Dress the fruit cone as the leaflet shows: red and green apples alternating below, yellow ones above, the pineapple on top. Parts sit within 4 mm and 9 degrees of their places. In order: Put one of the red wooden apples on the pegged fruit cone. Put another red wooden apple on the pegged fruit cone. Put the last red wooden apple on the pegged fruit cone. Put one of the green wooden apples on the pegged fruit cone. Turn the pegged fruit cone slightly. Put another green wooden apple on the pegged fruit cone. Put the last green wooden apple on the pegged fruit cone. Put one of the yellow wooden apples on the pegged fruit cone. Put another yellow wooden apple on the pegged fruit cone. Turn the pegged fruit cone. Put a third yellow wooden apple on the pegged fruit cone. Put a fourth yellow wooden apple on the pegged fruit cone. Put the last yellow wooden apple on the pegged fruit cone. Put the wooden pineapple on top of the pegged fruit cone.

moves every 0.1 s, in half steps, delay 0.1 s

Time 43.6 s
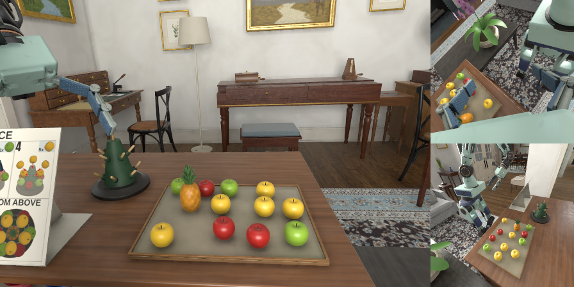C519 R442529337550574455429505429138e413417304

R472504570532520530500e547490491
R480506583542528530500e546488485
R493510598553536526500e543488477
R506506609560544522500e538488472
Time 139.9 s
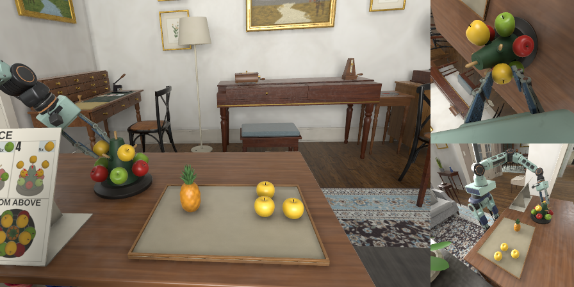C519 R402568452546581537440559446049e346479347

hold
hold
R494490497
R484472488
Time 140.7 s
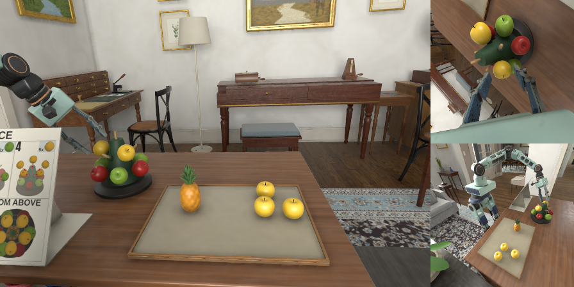C519 R399562449540583540439556444062e346469344

R523456501521480518500
R530452502528484514500
R533450503530490509500
R535450502529494503500
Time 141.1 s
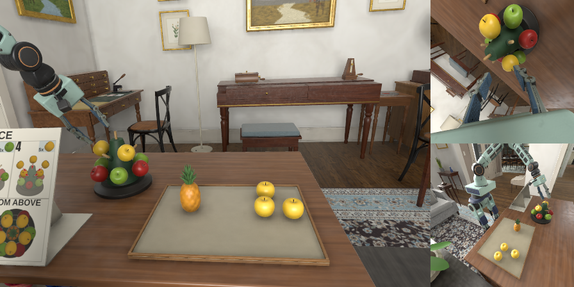C519 R403553449522580557440557444062e366443343

R530450502530496500522
R525448500531498495500
R522446499534500491500
R518452495532504483500
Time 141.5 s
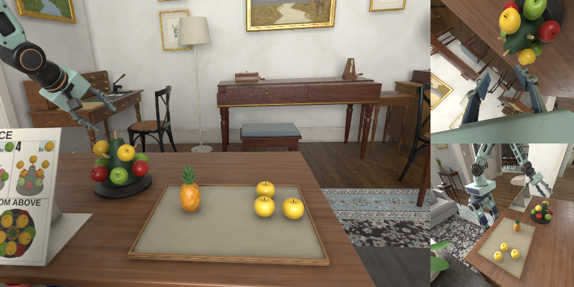C519 R410543449520565574442568456073e394428342

R519460492526508477500
R511472487513510473500
R507484483500512470500
R502498483485510472500
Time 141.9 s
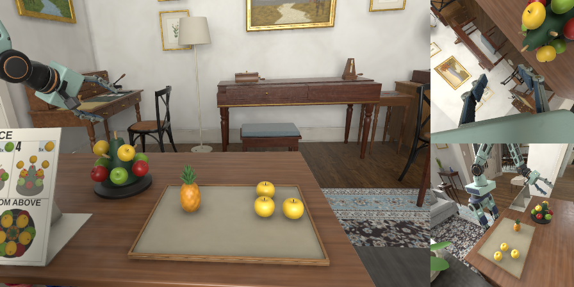C519 R414534447532547582453583471084e392428340

R500512487471506479500
R501520488464502488500
R502522492461500496500
R502522495462496500500
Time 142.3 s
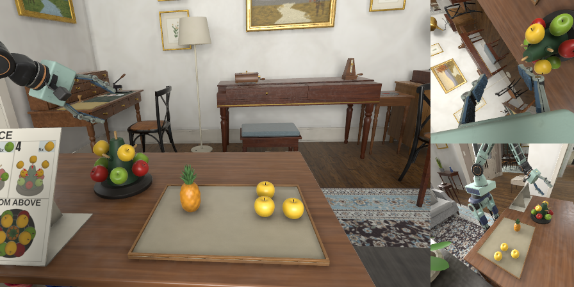C519 R414535444543554572465584458084e386428338

R504520498462494505500
R508522498462492509500
R510522501464492513500
R510520501465492514500
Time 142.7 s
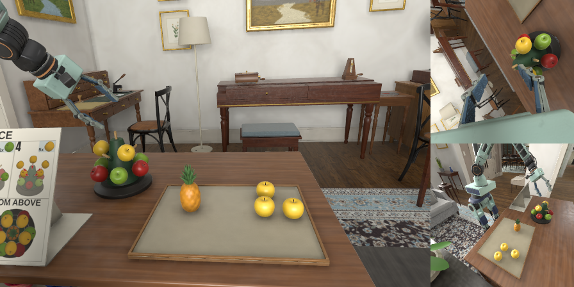C519 R415539443538573556464568436084e393427340

R510522501466490516500
R511522503467490518500
R512522505467490518500
R511524508467490520500
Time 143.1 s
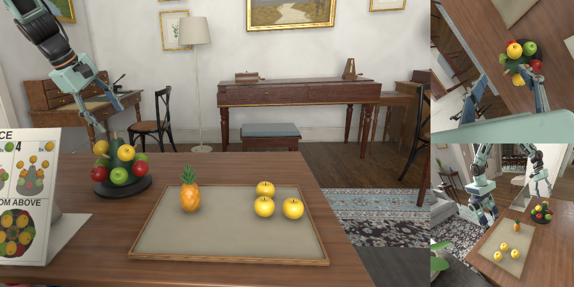C519 R417544444526589538462545419084e410430347

R512526509469490523500
R513532511469490523500
R511538512470492521500
R506540511475492516500
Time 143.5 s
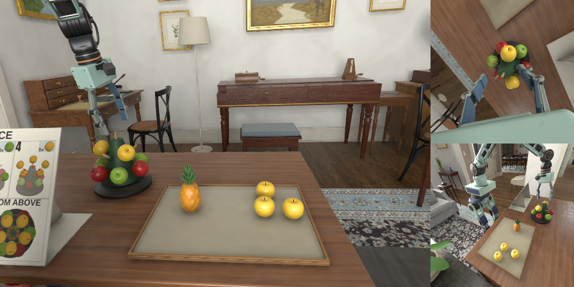C519 R419549446509598517463519409084e424441356

R504536507482492509500
R501522502491494505500
hold
hold
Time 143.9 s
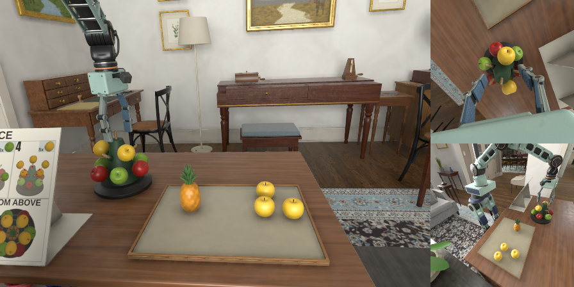C519 R420556448500600502467502406084e429454364

hold
R496522505
R491544509500498500500
R493558508
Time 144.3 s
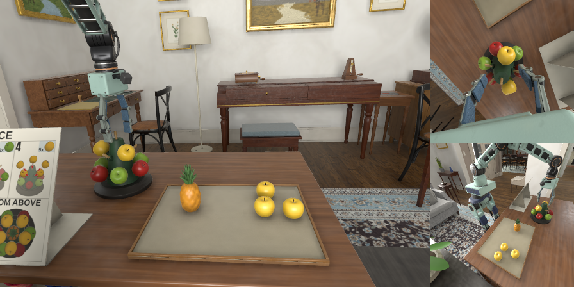C519 R420558448500600503467503406084e429455365

R498556505
R501548502502500499500
R501534502502502499489
R501518502500510500500
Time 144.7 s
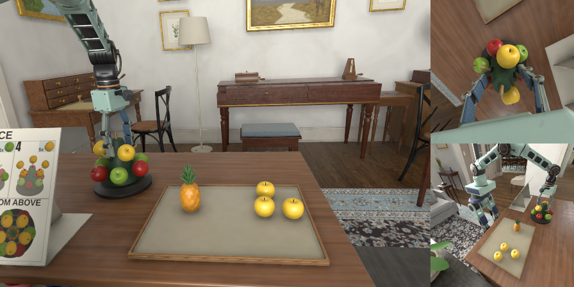C519 R419570449500600503468502405084e428461368

R504504503500518500500
R506500506503530501500
R507502508503538501500
R510504506503542501500
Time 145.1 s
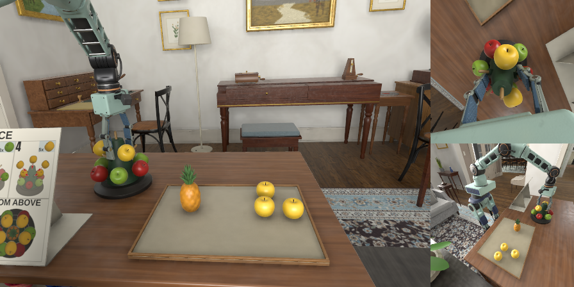C519 R419571449500600502457502410076e427462369

R508504502500542500500
R506504499500546500500
R503504496501546502500
R500504496501546502500
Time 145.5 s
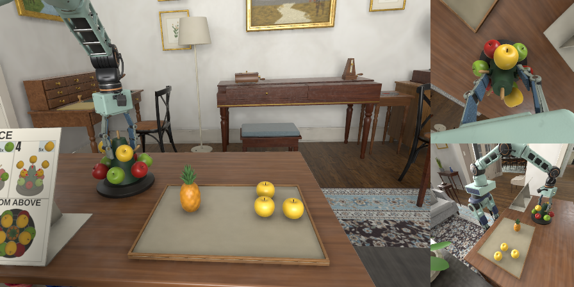C519 R420571450500600502435502424076e426462369

R499504494500546500500
R497504495498546501500
R497504495499546503500
R497504495499546503500e497496499
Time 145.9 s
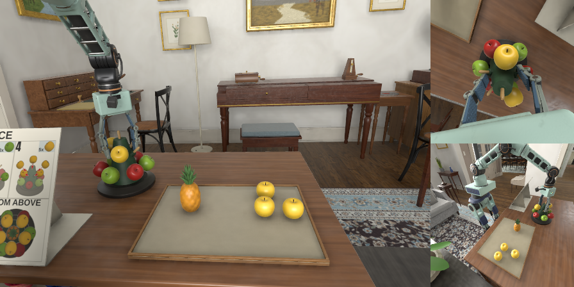C519 R420571449501600503417502445076e424460369

R497504495499546503500
R495504496499546503500
R495504496499546503500
R494504497501546502500
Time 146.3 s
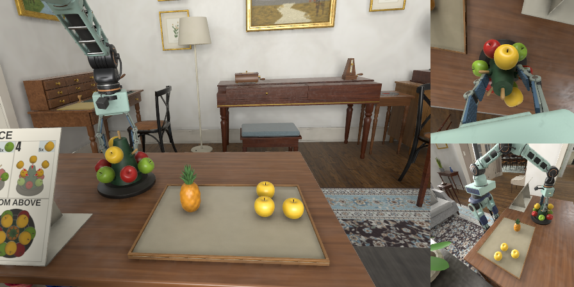C519 R419571448500600503404501470076e423459369

R494504497501546502500
R494504497499546503500
R494504497499546503500
R495504498499546503500
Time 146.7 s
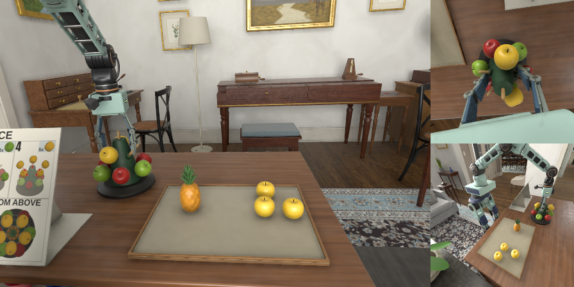C519 R418571448500600503400500498076e420458368

R495504498499544503500
R495504498499536503500
R496504500501530502500
R497504499
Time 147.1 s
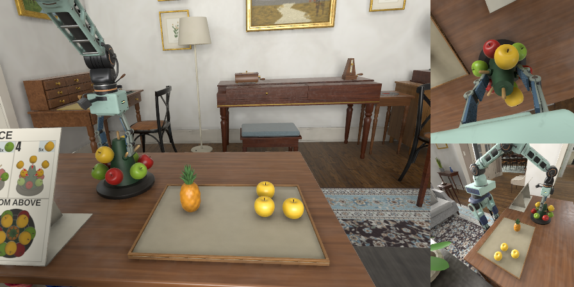C519 R417571447500600503403499524076e418458368

R500504500500512500500
hold
hold
R500500500500500500500
hold
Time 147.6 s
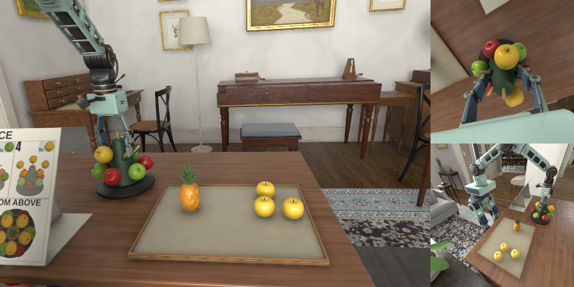C519 R417571447500600503404499528076e417458368

hold
R500502500
R500502500500502500510
R500504500
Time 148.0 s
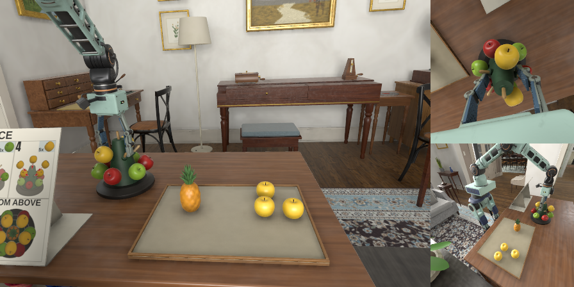C519 R417571447500600503404499527074e417457368

R499504498499494498500
R497502499499486498500
R498500501500484500500
R500484500500490500500
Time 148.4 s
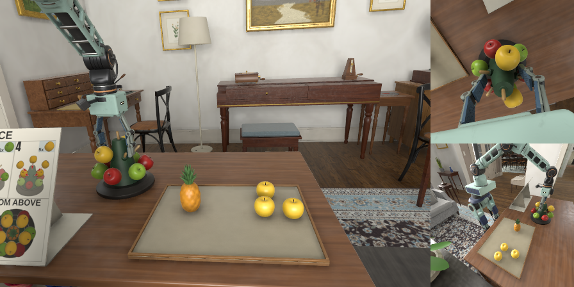C519 R417572447500600503403500522084e417458368

R501460497500496500500
R509432488
R523414476
R545424457
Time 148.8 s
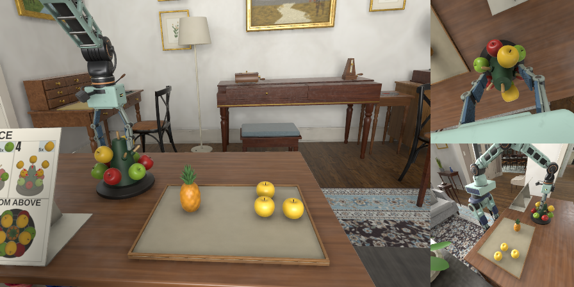C519 R417564446500600503402500517084e418453366

R565452440
R583482435
R595498440497500499485
R599512451501504497500
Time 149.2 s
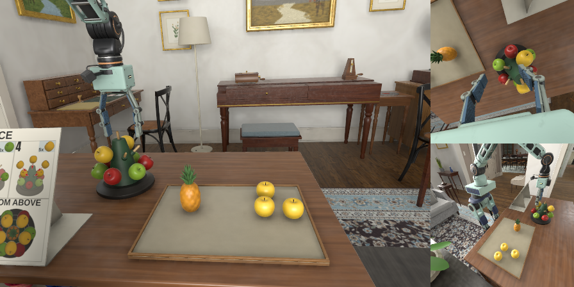C519 R431552435500600504402499518084e424439355

R603518463503512494500
R606524470506520490500
R608526478509524488500
R609528482513528486500
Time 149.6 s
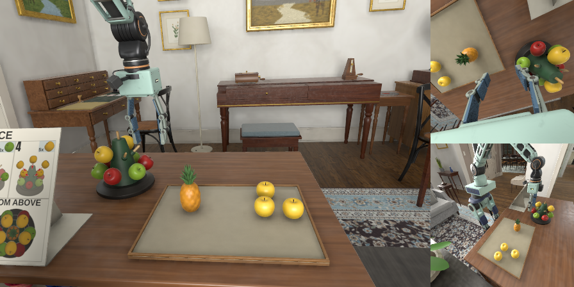C519 R453556426504600506403503526069e432436350

R610530484516528487500
R608530485516528487500
R608528485516528487500
R608528485518528488500
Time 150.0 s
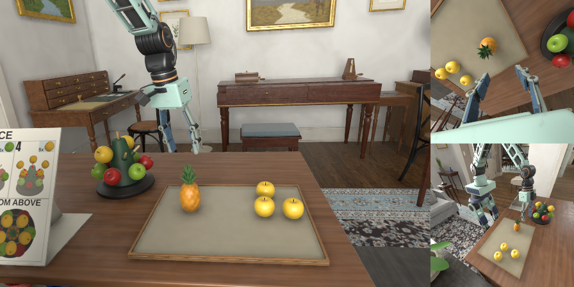C519 R476562422516598514411507545069e436437349

R608530485519528490500
R610530484519528490500
R608530485519526490500
R606532486519526490500
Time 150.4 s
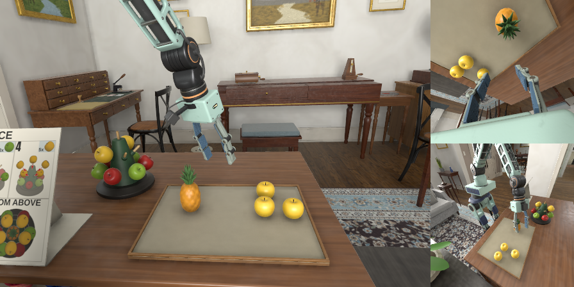C519 R500568418527594523424507564069e443442351

R608534485522526490500
R584534491519520492500
R555534493512512496500
R525524500505506497500
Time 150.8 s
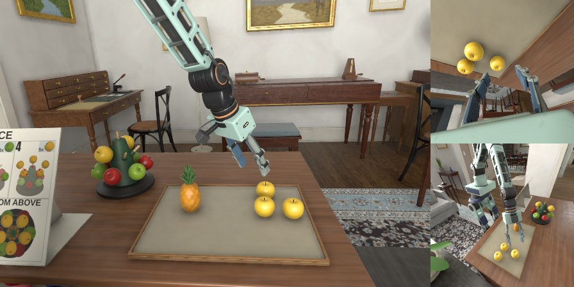C519 R521576414538588529437501577069e452449352

hold
hold
hold
R507524505
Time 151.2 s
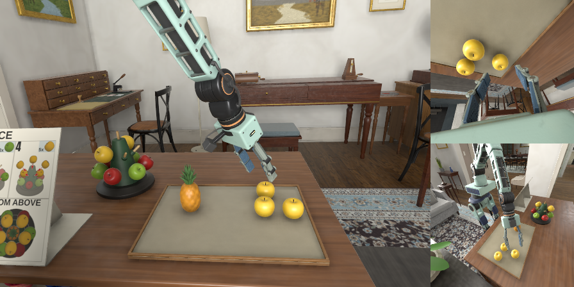C519 R524579414540587531439500579069e453452353

R514546509
R516560509
R514556509
R507546505
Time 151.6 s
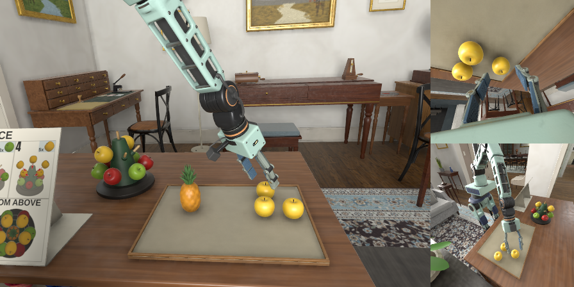C519 R527587416539587530439500579069e456459356

R505530504
R503514501
R500506500
hold
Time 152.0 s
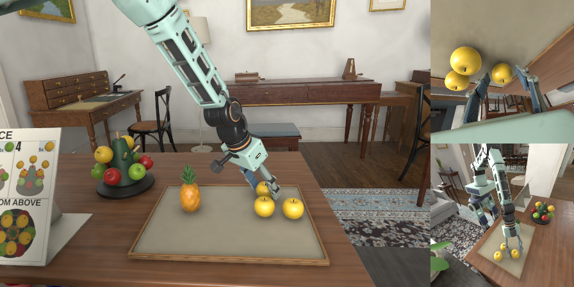C519 R528594416540587530439500579069e458465357

R498500501500500500474
R500498500
hold
hold
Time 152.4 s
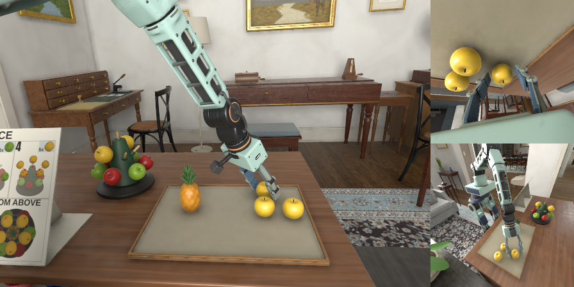C519 R528594416540587530439500579063e458465358

hold
hold
R500500500500500500493
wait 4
R498478501500498500500
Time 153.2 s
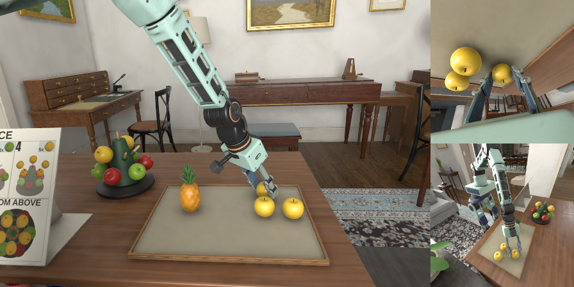C519 R528594416540587531439500579049e458465357

R496452505499496498500
R479426520495490496500
R458416536490482494500
R445414550486476491500
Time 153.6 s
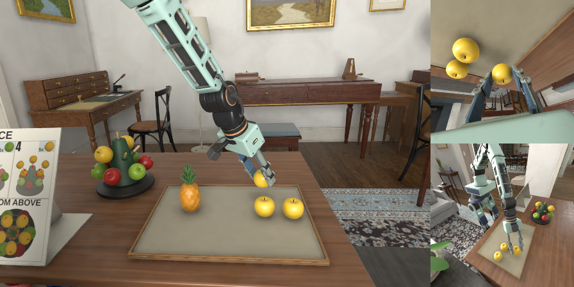C519 R525583419539586531434503575049e455459356

R440422553488474491500
R431430553487474489500
R421438552487474489500
R411448550487474489500
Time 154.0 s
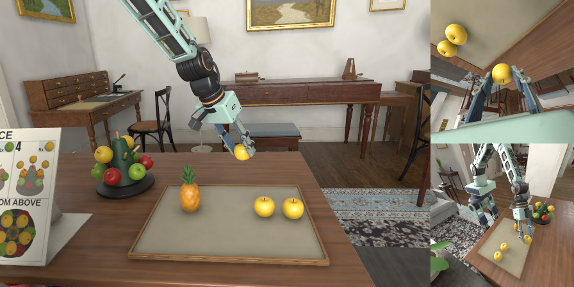C519 R511566431540587531422515560049e442449357

R407456546487474489500
R399466541485472490500
R399474536485474490500
R394478535487474489500
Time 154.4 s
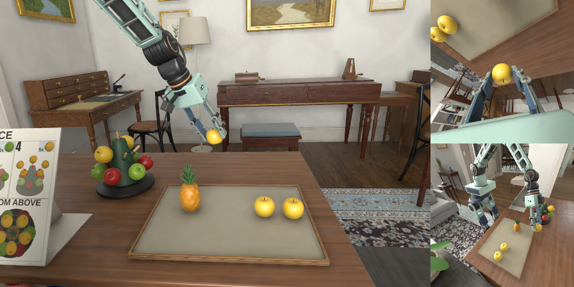C519 R491557440540587530413527541049e428444358

R394482532487476489500
R394482530485474490500e446496502
R396482531484474488500e451500501
R394480532484476488500
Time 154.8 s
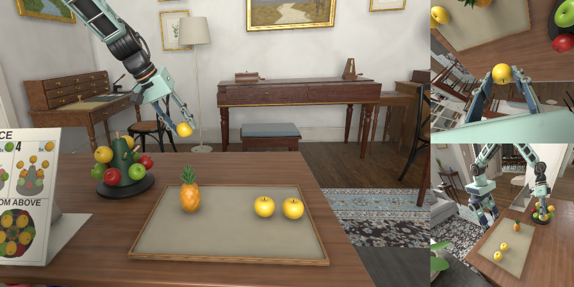C519 R468553448542586529409537520049e414443359

R394482530485476490500
R394482530485476490500
R395482529484476488500
R392482531483476486500
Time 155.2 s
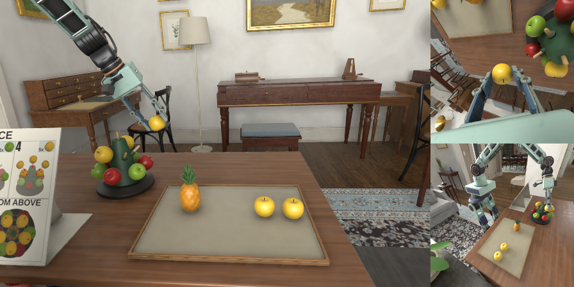C519 R445549455544586526411546499049e403444360

R392484531483476486500
R392492527483476489500
R392500519483476489500
R391516509482476487500
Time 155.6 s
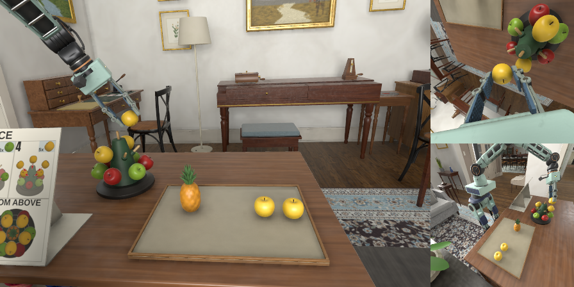C519 R422546461547585523418552477049e394451363

R394534498482478487500
R405552488482478487500
R419562480482480487500
R449558477486484491500
